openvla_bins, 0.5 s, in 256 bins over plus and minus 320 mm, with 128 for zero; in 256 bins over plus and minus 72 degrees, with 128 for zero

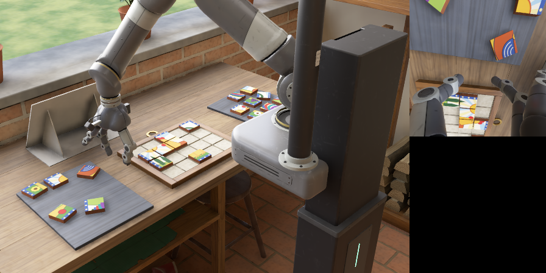R -275 54 1596, 2 87 50, -75 -32 58, 61, tips 0 -44 176, 30 123 159, 0 41 178, -30 124 157. Base. Camera 906, -2 -87 -49

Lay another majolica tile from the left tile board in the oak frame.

78 142 106 128 123 125 103 128 128 128 128 129 127 128 128 128 128 128 128 128 128 128
